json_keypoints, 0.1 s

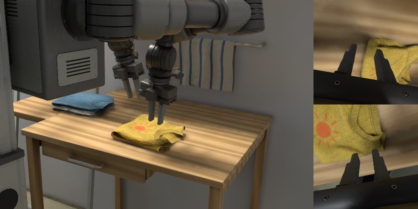R 402 -129 101, 8 13 -99, 5 -99 -12, 25. L 541 80 109, 16 -20 -97, 5 -98 21, 34. Base. Camera -528 -834 524, 76 57 -31, 61 -79 3
{"right": {"points": [391.6, -144.2, 219.9, 400.6, -106.9, 104.0, 403.0, -151.1, 98.5]}, "left": {"points": [522.0, 103.9, 224.8, 542.0, 53.6, 114.4, 539.5, 106.7, 103.1]}, "base": [0.0, 0.0, 0.000]}

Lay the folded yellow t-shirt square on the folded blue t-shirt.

{"right": {"points": [385.4, -114.6, 221.2, 393.2, -78.0, 104.6, 396.1, -126.2, 99.8]}, "left": {"points": [522.8, 97.4, 222.5, 541.6, 47.4, 111.3, 538.5, 103.5, 100.3]}, "base": [0.1, 0.0, 0.000]}
